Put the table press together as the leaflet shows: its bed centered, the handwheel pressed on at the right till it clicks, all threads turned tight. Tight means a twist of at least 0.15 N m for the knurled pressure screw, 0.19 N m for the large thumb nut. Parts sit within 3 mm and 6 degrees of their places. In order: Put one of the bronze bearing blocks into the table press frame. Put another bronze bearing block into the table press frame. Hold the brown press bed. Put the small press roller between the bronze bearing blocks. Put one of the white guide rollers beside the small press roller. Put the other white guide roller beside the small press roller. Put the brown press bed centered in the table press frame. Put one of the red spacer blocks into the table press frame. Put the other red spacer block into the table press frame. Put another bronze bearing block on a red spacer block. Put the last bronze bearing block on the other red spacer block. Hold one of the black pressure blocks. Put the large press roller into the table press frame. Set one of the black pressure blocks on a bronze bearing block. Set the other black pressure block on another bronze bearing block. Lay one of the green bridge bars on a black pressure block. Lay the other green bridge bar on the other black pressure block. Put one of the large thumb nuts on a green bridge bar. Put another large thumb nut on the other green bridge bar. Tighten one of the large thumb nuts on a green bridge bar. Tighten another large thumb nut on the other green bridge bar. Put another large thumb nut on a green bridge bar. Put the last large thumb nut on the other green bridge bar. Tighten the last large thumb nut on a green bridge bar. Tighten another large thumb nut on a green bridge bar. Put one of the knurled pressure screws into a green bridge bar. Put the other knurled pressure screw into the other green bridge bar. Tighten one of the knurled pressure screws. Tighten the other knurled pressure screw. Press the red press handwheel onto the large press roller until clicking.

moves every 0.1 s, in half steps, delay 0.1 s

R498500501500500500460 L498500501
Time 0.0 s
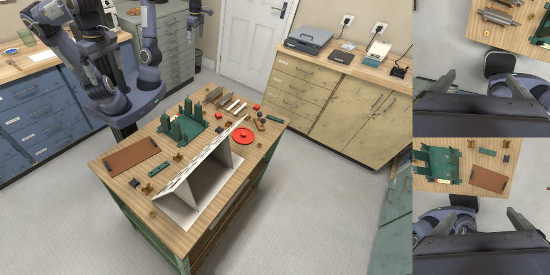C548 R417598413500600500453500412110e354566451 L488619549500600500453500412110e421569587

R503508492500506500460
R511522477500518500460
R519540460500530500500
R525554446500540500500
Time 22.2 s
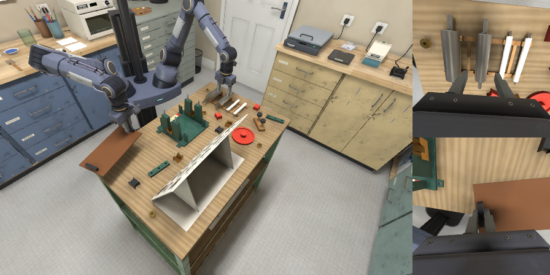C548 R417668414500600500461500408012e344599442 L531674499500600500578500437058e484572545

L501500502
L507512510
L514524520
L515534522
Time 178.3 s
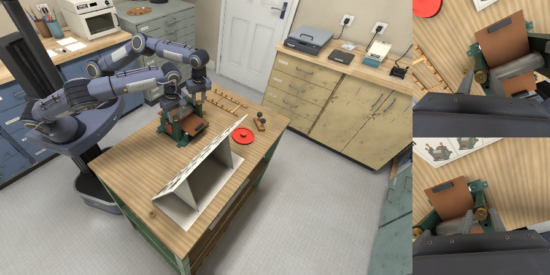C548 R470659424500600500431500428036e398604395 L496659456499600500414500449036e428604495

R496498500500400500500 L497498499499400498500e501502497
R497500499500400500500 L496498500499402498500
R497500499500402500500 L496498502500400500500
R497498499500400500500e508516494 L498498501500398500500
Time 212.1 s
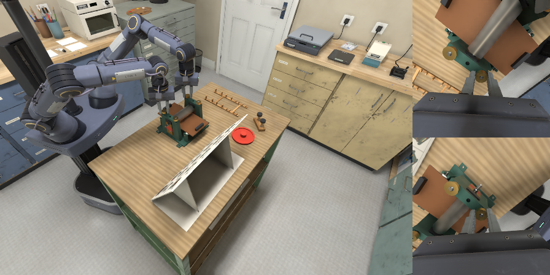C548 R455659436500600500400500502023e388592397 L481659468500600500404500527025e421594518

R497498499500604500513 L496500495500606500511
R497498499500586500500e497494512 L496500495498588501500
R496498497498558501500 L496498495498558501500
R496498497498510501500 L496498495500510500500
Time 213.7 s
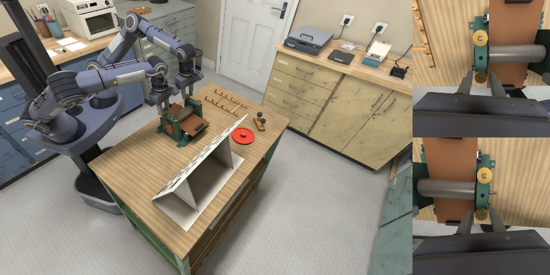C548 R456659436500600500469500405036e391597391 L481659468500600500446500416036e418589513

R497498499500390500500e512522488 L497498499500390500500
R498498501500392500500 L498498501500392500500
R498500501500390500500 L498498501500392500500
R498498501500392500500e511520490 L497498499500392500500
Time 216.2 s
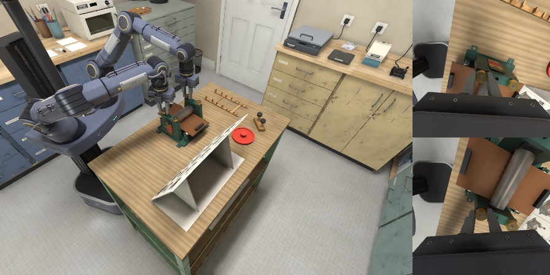C548 R456659436500600501593500462025e394604387 L481659468500600500580500440023e414586507

R497500499500610500500 L497500499500612500500
R497500499500610500500 L497500499500612500500
R497500499500610500500e496486511 L499500498500610500500
R497500499500610500500 L499500498500608500500e516514519
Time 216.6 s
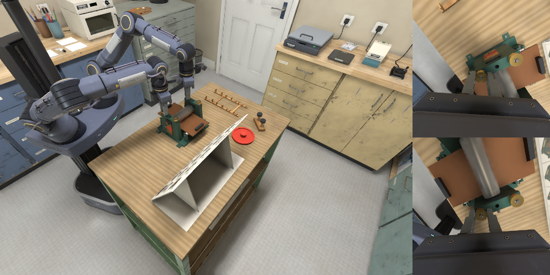C548 R456659436500600500535500406025e393600389 L481659468500600500510500400023e416588510

R497500499500608500500 L499500498500608500500
R497500499500610500500 L499500498500610500500
R497500499500608500500e495490513 L499500498500608500500
R497500499500610500500 L498500496500610500500
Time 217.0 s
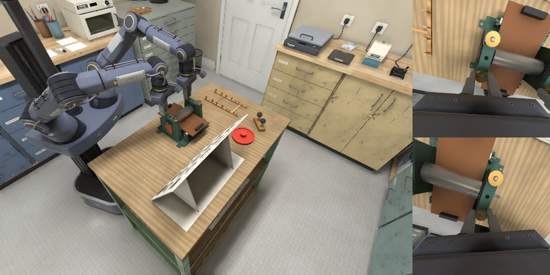C548 R456659436501600500455500411025e391597391 L481659468500600500434500425023e418590514

R497500499500608500500 L498500496500608500500
R497500499500610500500 L498500496497612499500
R497500499500608500500e496490515 L498500496498610501500
R497500499500610500500 L498500496500610500500
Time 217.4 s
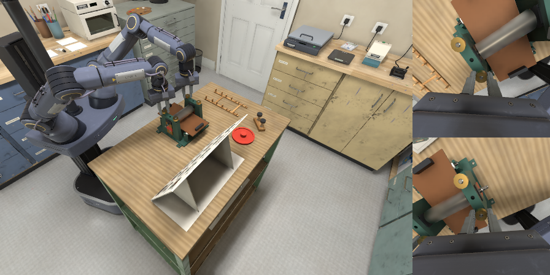C548 R456659436500600500404500471025e389593395 L481659468500600500400500496023e420592517

R497500499500610500500 L498500496500610500500
R497500499500610500500 L496500497498612501500e514520515
R498500501500606500511 L496500495498608501513
R498500501500586500500e499494512 L496500495500588500500
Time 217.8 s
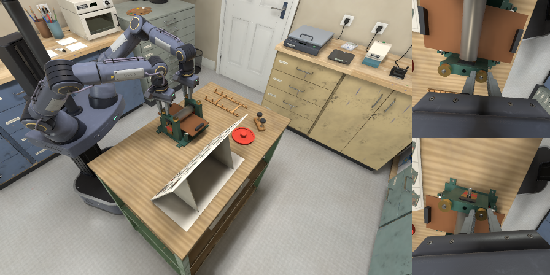C548 R455659436500600500413500549025e387590399 L481659468500600500428500569023e422595520

R497500499500560500500 L496500495500560500500
R497500499500512500500 L497498499500512500500
R498498501500464500500 L498498501498464501500
R498498501500426500500 L497498499500426500500
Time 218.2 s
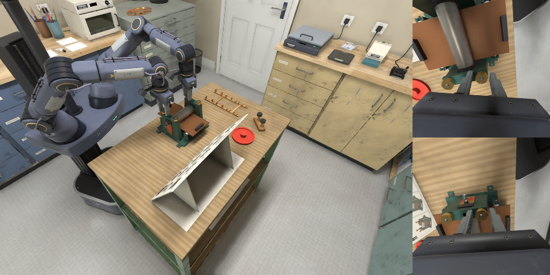C548 R455659436500600500420500560036e387590399 L481659468500600500437500578036e423596520

R497498499500402500500 L497498499500402500500
R496500497500392500500e512520479 L497496499499392498500e495492489
R497498499500390500500 L498498501500390500500
R497498499500392500500 L497498499500392500500
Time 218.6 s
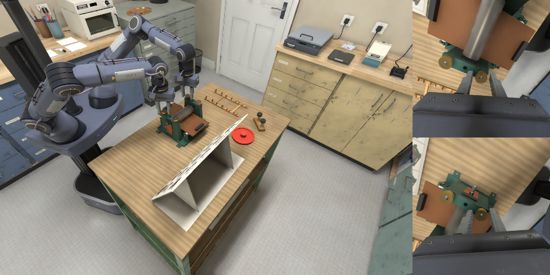C548 R455659436500600499401500486036e389593395 L481659468500600500401500512036e421593518

R498498501502392499500 L497498499500392500500
R497500499500390500500e514520482 L497498499500392500500
R497500499500390500500 L497498499500390500500
R497500499500390500500 L497498499500390500500
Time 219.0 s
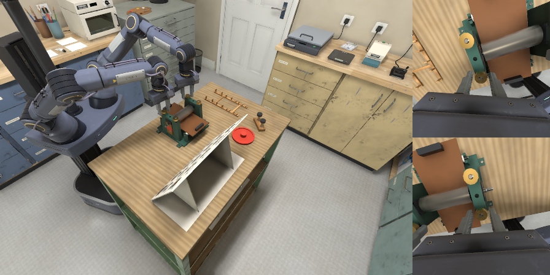C548 R455659436500600500442500418036e391596392 L481659468500600500423500436036e419590515

R498498501500392500500 L497498499500392500500
R497498499500390500500e512524488 L498498501500390500500e498496486
R497498499500392500500 L498498501500392500500
R499500498500392500500 L498500501500392500500
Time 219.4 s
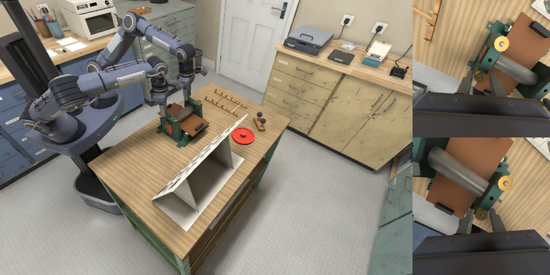C548 R455659436500600500520500402036e392600389 L481659468500600500494500400036e417588512

R498498501500392500500e512522492 L497498499500392500500
R497498499500392500500 L497498499500390500500
R497498499500392500500 L497498499500390500500
R496500502500390500500e512520492 L497498499500390500500
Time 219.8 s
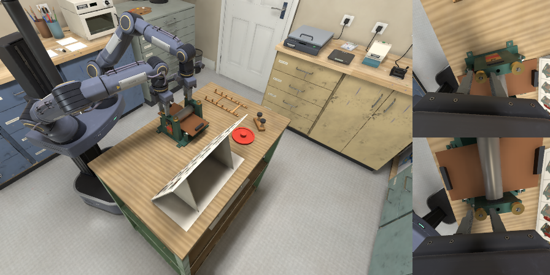C548 R455659436500600500585501447036e394603387 L481659468500600500569500428036e415586508

R498500501499390498500 L498498501500392500500
R497500499499392498500 L498498501500392500500
R497500499500392500480e509520496 L497498499500392500480
R497498499500414500500 L497498499500414500500
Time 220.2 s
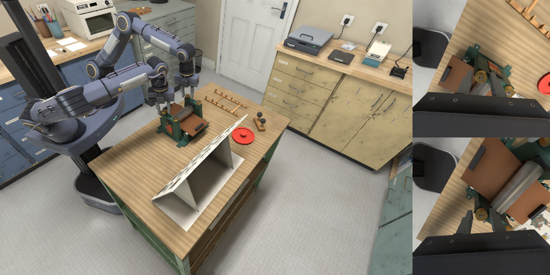C548 R455659436500600500597500526036e396607385 L481659468500600500600500501036e413585503

R499498498500440500500 L497498499500440500500
R498498501500466500500 L497498499502468499500
hold
L496500500500498500500
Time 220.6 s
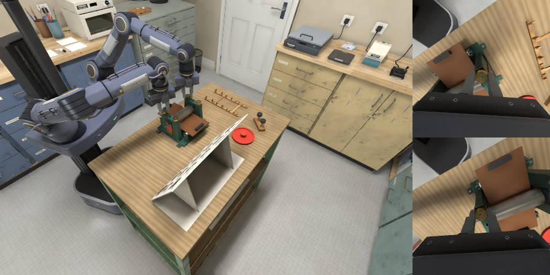C548 R456659436500600500585500553023e396608385 L481659468500600500596500529025e412584502

hold
R496500502500500500490
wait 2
R496500502500522500500 L496500500500522500500
R498500501500546500500e500500500 L496500500500548500500e511508513
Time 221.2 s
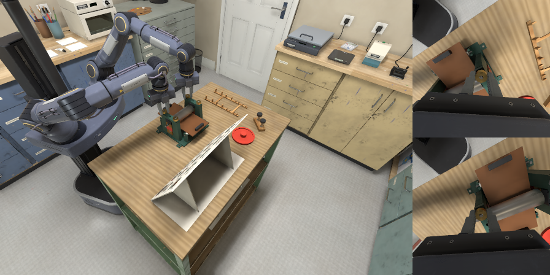C548 R456659436500600500586500551023e396608385 L481659468500600500596500528025e412584502

R498500501500572500500 L496500500500574500500
R498500501500592500500 L496500502500592500500
R498500501500598500500e496490506 L498500501500598500500
R498500501500602500500 L498500501500604500500
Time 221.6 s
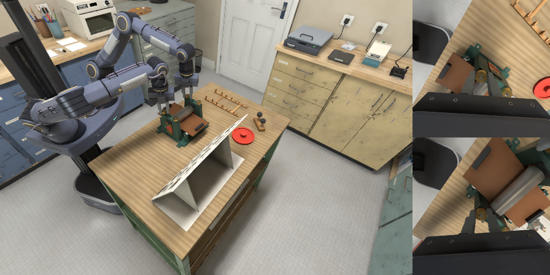C548 R455659436500600500600500496023e395605386 L481659468500600500596500471025e414585506

R498500501500602500500 L498500501500602500500
R498500501500604500500e495486509 L498500501500602500500
R498500501500600500500 L498500501500600500500
R498500501500598500500 L500500500500600500500
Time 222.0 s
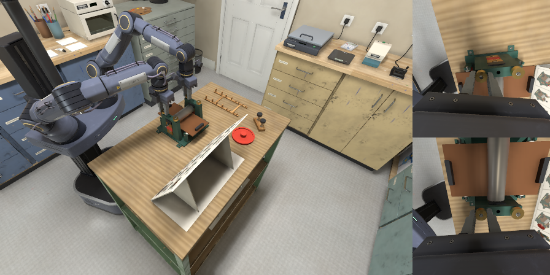C548 R455659436500600500570500429023e394602388 L481659468500600500550500413025e415587509

R498500501500602500500e494488512 L499500498500604500500
R498500501500600500500 L499500498500600500500
R498500501500602500500 L499500498500600500500
R498500501500602500500e496488511 L499500498500602500500
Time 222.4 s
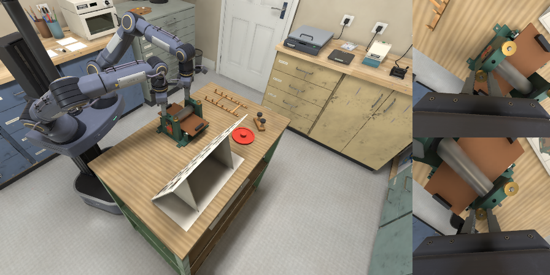C548 R455659436500600500501500400023e392598390 L481659468500600500476500403025e417589512

R498500501500600500500 L499500498500600500500e514516515
R497500499500600500513 L498500496500598500511
R499500498500582500500 L498500496500580500500
R499500498500552500500 L498500496500554500500
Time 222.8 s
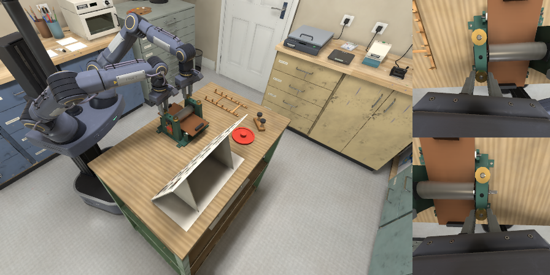C548 R455659436500600500434500425023e390596392 L481659468500600500418500443026e419591515

R497498499500510500500 L499500498500512500500
R496496500500466500500 L497498499500466500500
R497498499500430500500 L497496499499430498500
R497498499500410500500e513520485 L497496499499410498500
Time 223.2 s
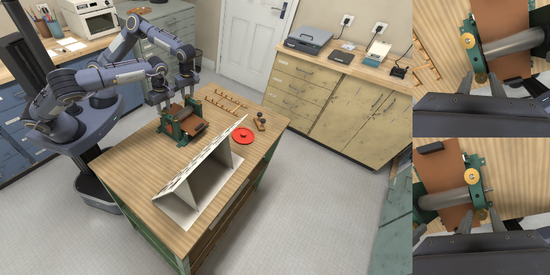C548 R455659436500600500436500423036e390596392 L481659468500600500419500442036e419590514

R497498499500400500500 L497498499500400500500
R499500498500398500500 L497500499500398500500
R498500501500398500500 L497500499500398500500
R497498499500398500500e510520489 L498498501500398500500e497496488
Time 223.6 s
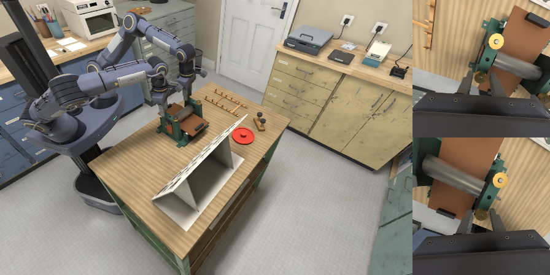C548 R456659436500600500505500400036e392599389 L481659468500600500479500402036e417588511

R497500499500398500500 L498498501500398500500
R497500499500400500500 L498498501500400500500
R497498499499400498500e509520491 L497498499500400500500
R498498501500400500500 L497498499500400500500
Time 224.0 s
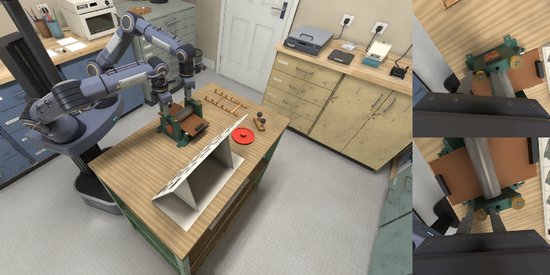C548 R455659436500600500573500432036e394603387 L481659468500600500553500415036e415587508

R498500501500400500500 L497498499500398500500
R497498499500398500500 L497498499499398498500
R497498499500400500500e509520491 L498498501499400498500
R498500501502402499480 L496498502500402500480
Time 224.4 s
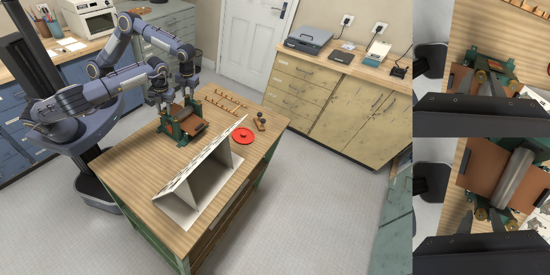C548 R455659436500600500600500501036e396607386 L481659468500600500597500475036e413585505

R497500499500420500500 L497498499500422500500
R497500499500440500500 L497498499500442500500
R498498501500470500500 L498498501500468500500
hold
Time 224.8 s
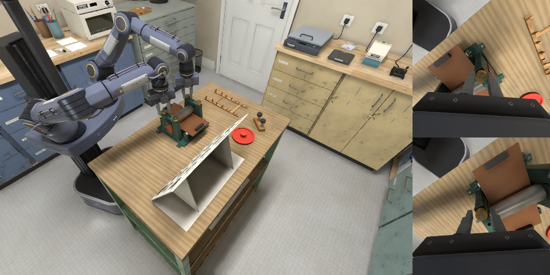C548 R456659436499600500586500551032e397608385 L481659468500600500596500527024e412584502

R498498501499498498500
hold
L496498500500502500490
hold
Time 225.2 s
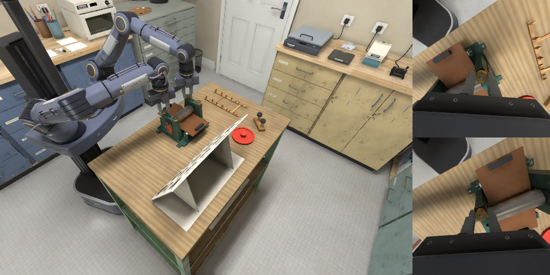C548 R456659436500600500585500553025e397608385 L481659468500600500596500529023e412584502

hold
R498498501502522499500 L496498500500520500500e508508507
R498498501502546499500 L496498500500546500500
R498498501500570500500e497494504 L496498500500572500500
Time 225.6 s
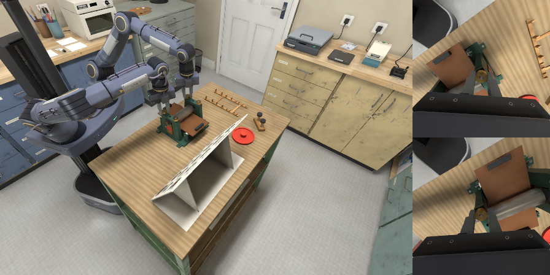C548 R456659436500600500590500543025e396608385 L481659468500600500598500519023e412584504

R498498501500592500500 L496498500500592500500
R498498501500600500500 L498498501500600500500
R498498501500602500500e495488507 L498498501500604500500
R498498501500602500500 L498498501500602500500
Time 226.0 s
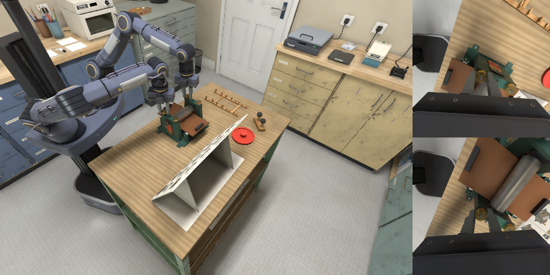C548 R455659436500600500598500478025e395605386 L481659468500600500589500454023e414586507

R498498501500602500500 L498498501500602500500
R498498501500602500500e495488509 L498498501500602500500
R498498501500602500500 L499498498500600500500
R498496501500602500500 L499498498500600500500
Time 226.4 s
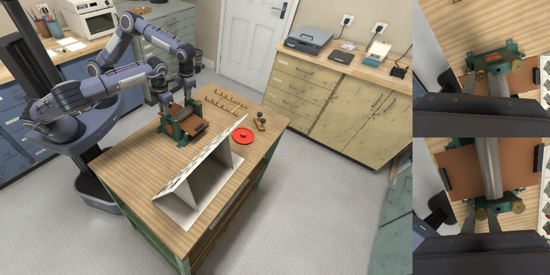C548 R455659436500600500555500416025e393601388 L481659468500600500531500405023e416587510

R498496501500600500500e496488511 L499498498500600500500
R498496501500602500500 L499498498500602500500
R498496501500602500500 L499498498500602500500e514516515
R498496501500600500500 L499498498499602498500
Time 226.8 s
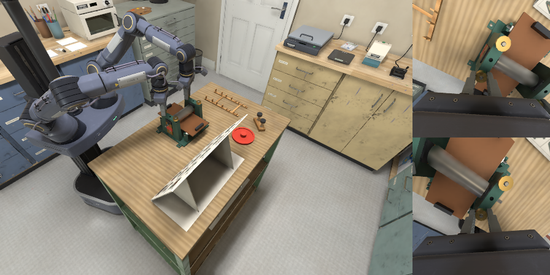C548 R455659436500600500482500402025e391598390 L481659468500600500458500409023e418590514

R497496499500596500511 L498498496499598498513
R497496499500580500500 L498498496500582500500
R497496499500554500500e501498506 L498498496500554500500
R499496498500510500500 L499498498500510500500
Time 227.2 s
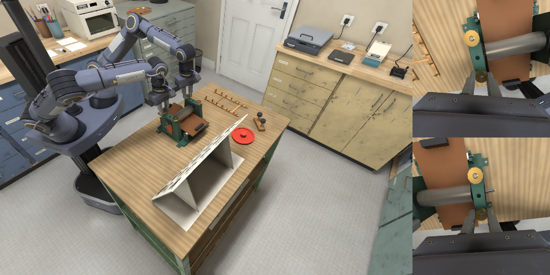C548 R455659436500600500427500432032e390595393 L481659468500600500411500454035e420591516

R497500499500466500500 L497498499499466498500
R497500499500430500500 L497498499499430498500
R497500499500410500500 L497498499500408500500
R497498499500400500500e512520488 L497498499500400500500
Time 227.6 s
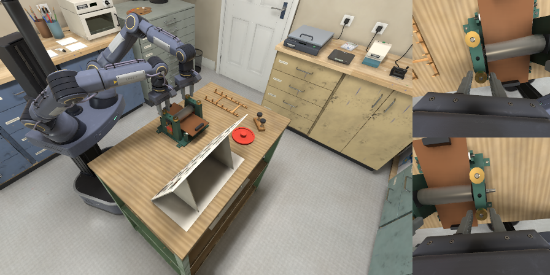C548 R455659436500600500451500413036e391597391 L481659468500600500430500428036e418590514

R497500499500400500500 L497498499500400500500
R497500499500398500500 L497498499500398500500
R497498499499398498500e510518489 L497498499500398500500e497496488
R497498499499400498500 L497498499500400500500
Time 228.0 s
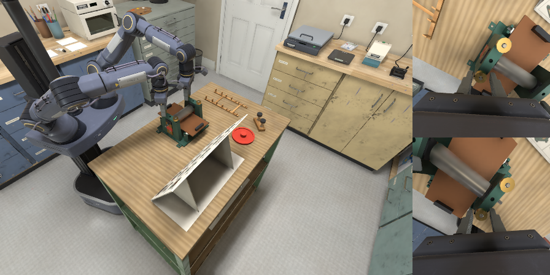C548 R456659436500600500524500403036e393601388 L481659468500600500499500400036e417588511

R497500499500398500500 L498500501500398500500
R498498501500398500500 L497498499500398500500
R498498501500398500500e512522492 L496498502500398500500
R497498499500398500500 L498498501499398498500
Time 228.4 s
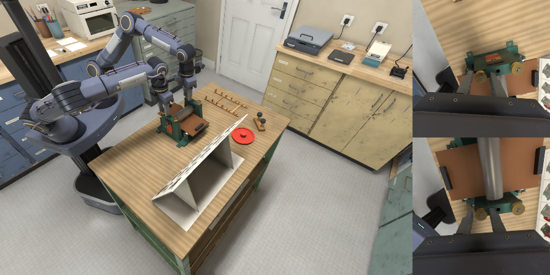C548 R455659436500600500585500447036e395604387 L481659468499600500568500427036e415586507

R497500499500400500500 L497498499500400500500
R498500501500398500500e509520496 L497498499500400500500
R498500501499400498480 L497498499500400500480
R497498499500420500500 L498498501500420500500
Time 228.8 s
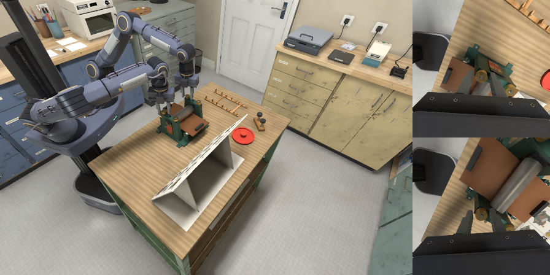C548 R456659436500600500598500519036e396608385 L481659468500600500600500493036e413584504

R496498500500444500500 L498498501502444499500
R497498499500470500500 L497498499502470499500
R497498499 L497498499
hold
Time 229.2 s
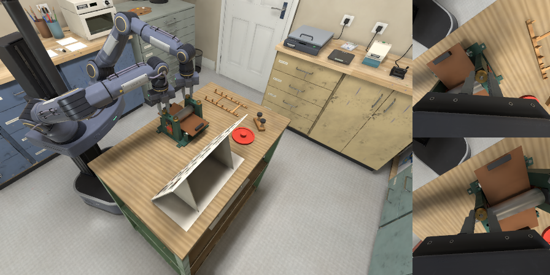C548 R455659436500600500585500553025e396608385 L481659468500600500596500529025e412584502

hold
hold
hold
R497498499500520500500e502504499 L497498499500520500500
R497498499500546500500 L497498499500546500500
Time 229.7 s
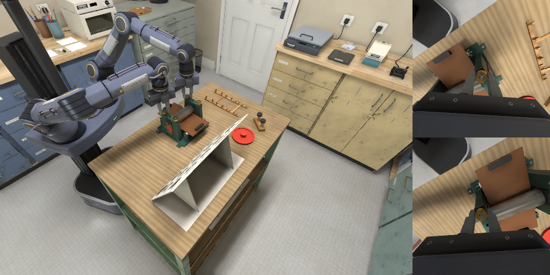C548 R455659436500600500588500547025e397608385 L481659468500600500597500523025e412584502

R497498499500572500500 L497498499500570500500e511510519
R497498499500590500500 L497498499500590500500
R497498499500598500500 L497498499498600501500
R497498499500600500500e496490506 L497498499498600501500
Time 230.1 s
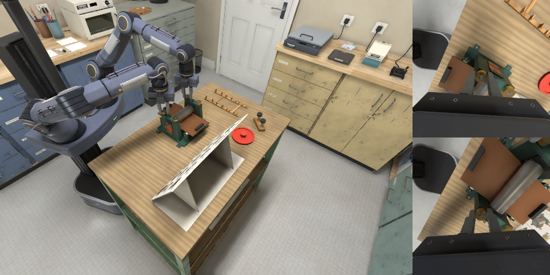C548 R455659436500600501599500487025e395605386 L481659468500600500592500462025e414585506

R497498499500602500500 L497498499500602500500
R497498499500602500500 L497498499500602500500
R497498499498602501500 L497498499500600500500
R497498499498600501500e496488511 L497498499500600500500
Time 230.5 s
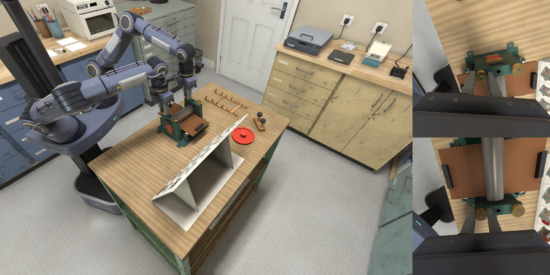C548 R455659436500600500563500423025e393602388 L481659468500600500542500409025e416587510

R497498499500602500500 L499498498500604500500
R497498499500600500500 L499498498500600500500
R497498499500602500500e494488512 L499498498500602500500
R497498499500602500500 L499498498500600500500
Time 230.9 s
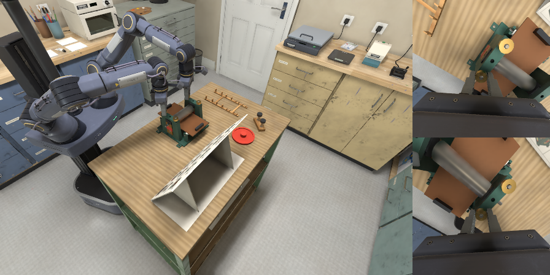C548 R455659436500600500492500400025e392599390 L481659468500600500467500406025e417589513

R497498499500602500500 L499498498500602500500
R497498499499598498500e494488512 L498498496500600500500
R497498499499578498490 L498498496500580500500
R497498499500560500500 L496498497500560500500
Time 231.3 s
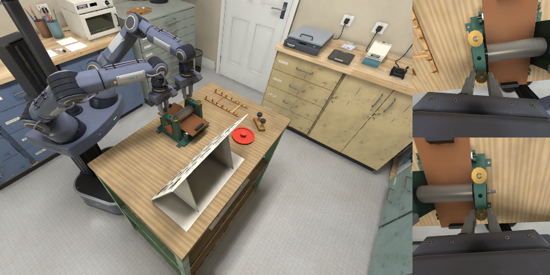C548 R455659436500600500431500428024e390596392 L481659468500600501414500448025e419591515

R497498499500534500500 L496498500500532500500
hold
L497498499498500501490
hold
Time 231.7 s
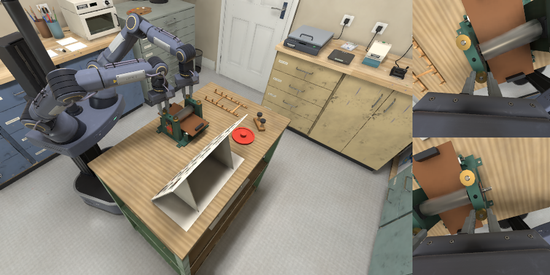C548 R455659436500600500422500438023e390595393 L481659468500600500408500462024e419591516

L497498499500500500500
hold
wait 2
R497498499500538500500 L497498499500536500500
R497498499500570500500 L497498499500566500500e512514512
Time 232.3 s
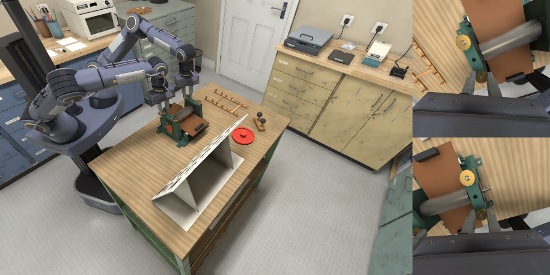C548 R455659436500600500416500446024e390595393 L481659468500600500404500471024e420592516

R497498499500556500500 L497498499500552500500
R497498499500522500490
hold
hold
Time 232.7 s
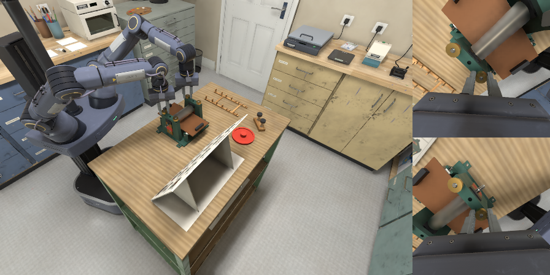C548 R455659436500600500405500468025e389593394 L481659468500600500400500492023e421593517

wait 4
R497498499500538500500
R497498499500568500500e499496507
R497498499500552500500
R497498499
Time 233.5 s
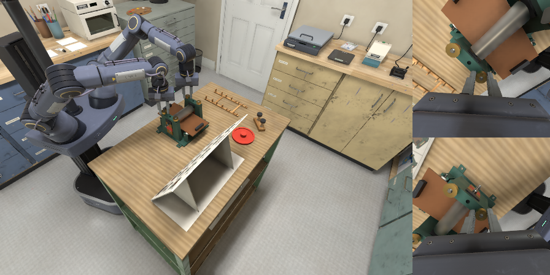C548 R455659436500600500400500497025e389593395 L481659468500600500400500492023e421593517

hold
hold
R498498501500536500500 L497498499500540500500
R498498501500568500500 L497498499500570500500
